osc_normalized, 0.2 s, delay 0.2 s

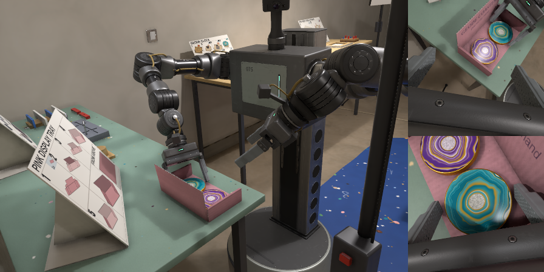R 568 62 19, 18 60 -78, 96 -28 0, 104. L 552 294 205, 36 -65 -67, -88 -48 0, 110. Base. Camera 1030 733 533, -57 -71 -40, -75 65 -9

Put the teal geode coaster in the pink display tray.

[-0.021, -0.074, 0.174, 0.017, 0.000, -0.043, -0.88, 0.000, 0.000, 0.000, 0.000, 0.000, 0.000, -1.00, 0.000, 0.000, 0.000]
